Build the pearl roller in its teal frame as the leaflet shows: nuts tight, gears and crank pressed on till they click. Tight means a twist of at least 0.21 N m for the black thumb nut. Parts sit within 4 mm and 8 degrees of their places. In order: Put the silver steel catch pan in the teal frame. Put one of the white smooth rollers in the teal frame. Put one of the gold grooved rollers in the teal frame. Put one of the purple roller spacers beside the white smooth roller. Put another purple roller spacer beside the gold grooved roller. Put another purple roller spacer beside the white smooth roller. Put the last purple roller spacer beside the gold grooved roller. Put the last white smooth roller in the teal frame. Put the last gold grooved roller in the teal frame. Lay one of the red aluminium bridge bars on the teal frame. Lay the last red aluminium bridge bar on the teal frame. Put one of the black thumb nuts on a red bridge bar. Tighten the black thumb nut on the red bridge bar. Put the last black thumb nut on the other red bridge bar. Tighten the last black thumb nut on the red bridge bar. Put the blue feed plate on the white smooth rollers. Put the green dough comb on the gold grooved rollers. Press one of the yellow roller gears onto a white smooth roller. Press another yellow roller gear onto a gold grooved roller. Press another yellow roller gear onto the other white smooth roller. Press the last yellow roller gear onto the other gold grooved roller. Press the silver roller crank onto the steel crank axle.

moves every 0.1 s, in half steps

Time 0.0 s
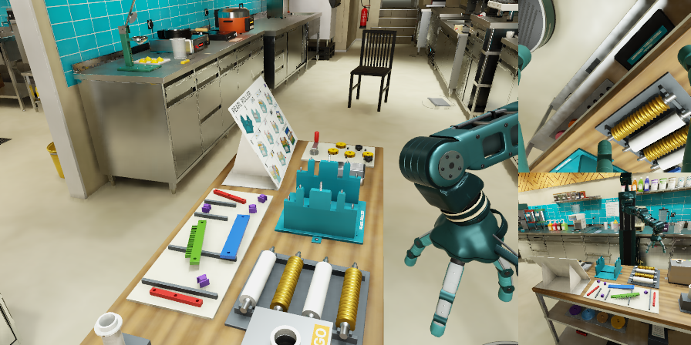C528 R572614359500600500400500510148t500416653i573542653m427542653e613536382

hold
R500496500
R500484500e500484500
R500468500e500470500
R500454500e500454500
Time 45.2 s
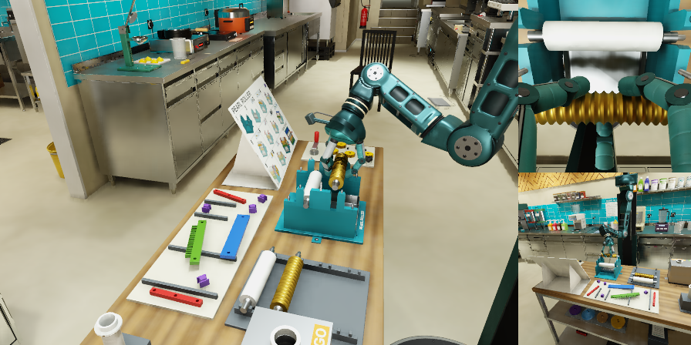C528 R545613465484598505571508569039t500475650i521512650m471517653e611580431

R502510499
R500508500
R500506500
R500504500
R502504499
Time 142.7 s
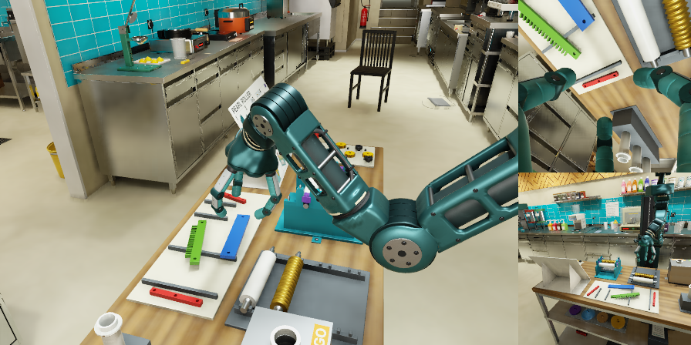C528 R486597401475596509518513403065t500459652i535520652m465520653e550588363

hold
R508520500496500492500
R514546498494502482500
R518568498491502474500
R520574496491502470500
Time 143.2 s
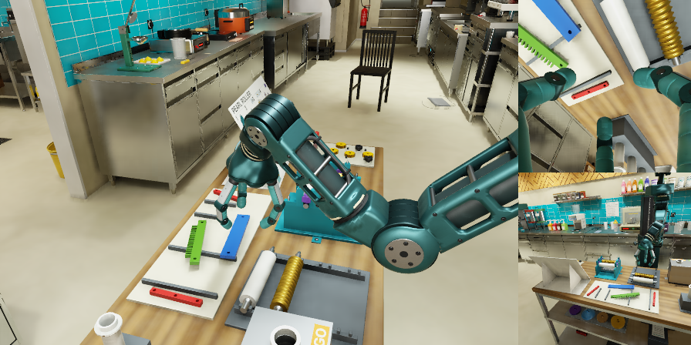C528 R489605400485599505518508402065t500459652i535520652m465520653e550588363

R516568498491500474500
R512554498494500482500
R506530500496500490500
hold
hold
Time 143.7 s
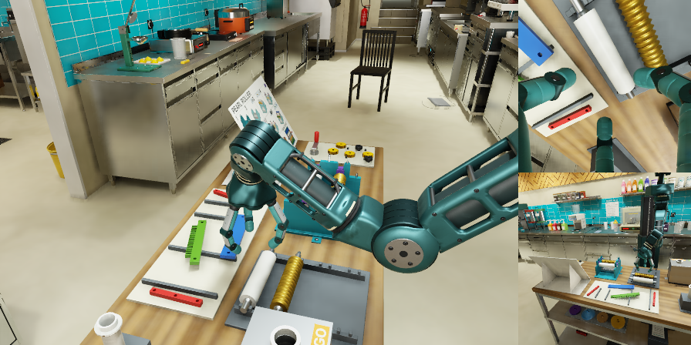C528 R492616400500600500519500402065t500459652i535520652m465520653e550588363

hold
R500524502
R500550504
R500574506502500502500
R498582506502500502500
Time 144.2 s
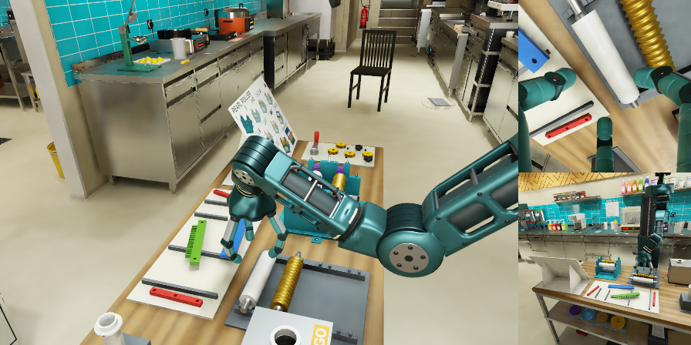C528 R492625401500600500519500402065t500459652i535520652m465520653e553591362

R500582502
R500570500
R500554500
R500538500
R500520500
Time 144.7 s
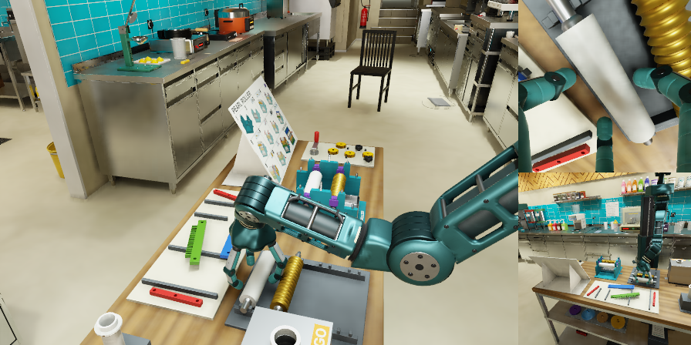C528 R491642401500600500519500402065t500459652i535520652m465520653e556593361

hold
Ri502501501
hold
Rt500503500i499499501m503498500
Rt500508500i494496500m507496500
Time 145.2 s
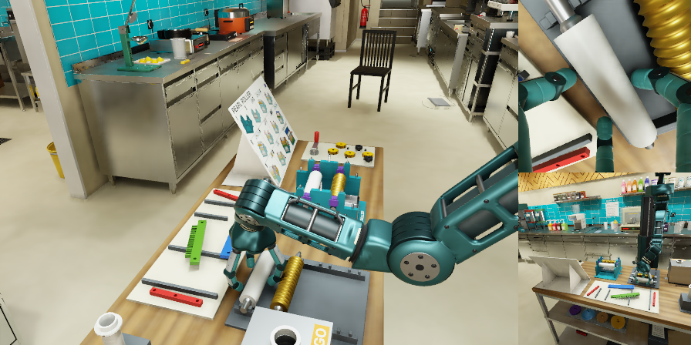C528 R491642401500600500519500402061t500461652i533519653m466520653e556593361

Rt500512500i490494500m511494500
Rt500512500i489494500m511494500
Rt500500499i498499499m501499499
Rt500502498i492495496m505497497
Rt500507496i484491492m511494494
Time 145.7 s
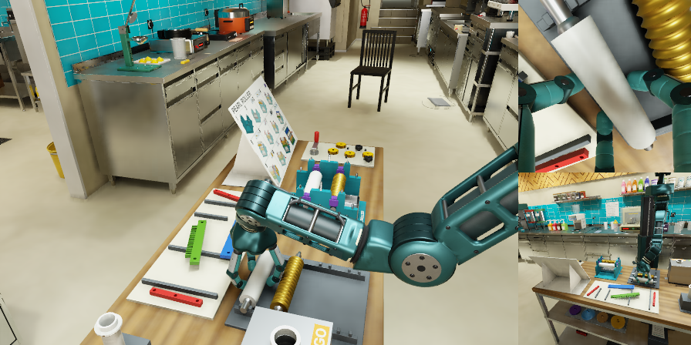C528 R492643401500600500519500402046t500470651i529517653m475515651e557594361

Rt500512496i480489491m515491493
hold
Rt500511496i478487491m515491494
hold
hold
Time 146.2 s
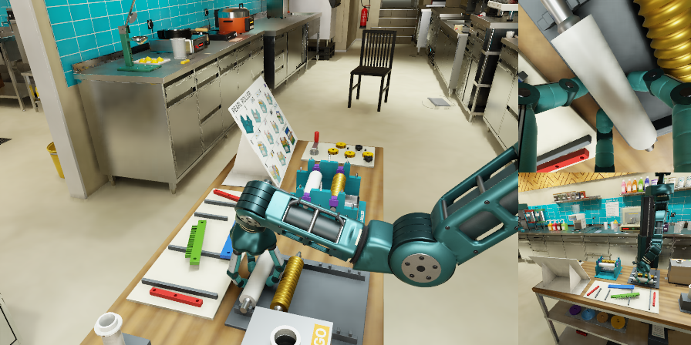C528 R491643401499600501519501402039t500475650i529517653m479512650e557594361

Rt500509497
hold
R502494500
hold
hold
hold
